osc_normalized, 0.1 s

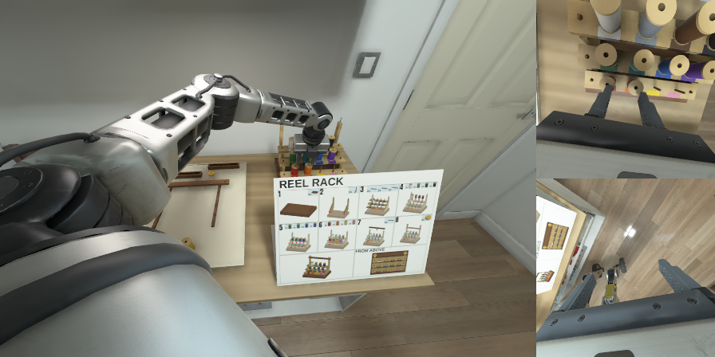R 387 -315 263, 0 0 -100, 0 -100 0, 110. L 609 292 133, 21 17 -96, 63 -77 0, 46. Base. Head 40 43. Camera 104 53 549, 56 47 -68, 64 -77 0

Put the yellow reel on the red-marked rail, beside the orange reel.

[0.000, 0.000, 0.000, 0.000, 0.000, 0.000, -1.00, -0.117, 0.028, -0.007, 0.008, -0.009, -0.115, 0.16, 0.000, 0.000, 0.000, 0.000, 0.000]
